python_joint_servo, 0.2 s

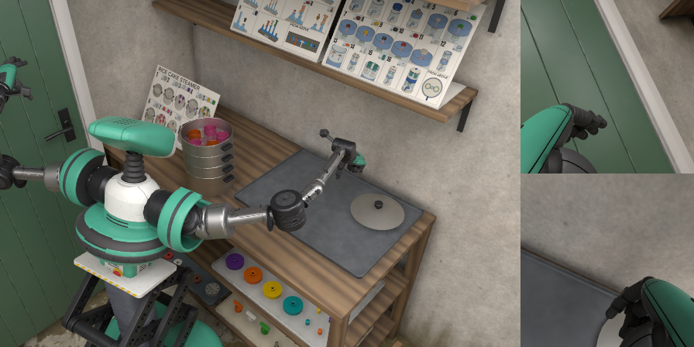R joints 140 67 -123 69 100 -58 22, 645 -498 960, 4 19 -98, 94 -33 -2, 37, tips 15 11 124, 15 82 126, 6 44 74, -10 40 66, -21 39 59. L joints 123 114 -6 120 88 -105 34, 149 471 1309, 72 30 -62, -45 -48 -75, 96, tips 15 12 123, 21 -106 124, 4 -106 125, -13 -107 122, -28 -104 102. Torso joints 143. Base. Camera -699 -896 2052, 68 38 -63, 49 -87 0
right.servo_j([2.449, 1.162, -2.140, 1.200, 1.747, -1.009, 0.391])
right.gripper.move(0.037)
right.move_thumb(0.015, 0.011, 0.124)
right.move_index(0.015, 0.082, 0.126)
right.move_middle(0.006, 0.044, 0.074)
right.move_ring(-0.010, 0.040, 0.066)
right.move_little(-0.021, 0.039, 0.059)
left.servo_j([2.145, 1.992, -0.102, 2.098, 1.529, -1.833, 0.601])
left.gripper.move(0.096)
left.move_thumb(0.015, 0.012, 0.123)
left.move_index(0.021, -0.106, 0.124)
left.move_middle(0.004, -0.106, 0.125)
left.move_ring(-0.013, -0.107, 0.122)
left.move_little(-0.028, -0.104, 0.102)
torso.move(0.143)
base.move(0.000, 0.000, 0.000)

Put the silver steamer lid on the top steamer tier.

right.servo_j([2.343, 1.170, -2.103, 1.107, 1.685, -0.953, 0.474])
right.move_thumb(0.015, 0.012, 0.124)
right.move_index(0.015, 0.083, 0.126)
right.move_middle(0.006, 0.044, 0.073)
left.servo_j([2.151, 1.991, -0.108, 2.101, 1.528, -1.833, 0.601])
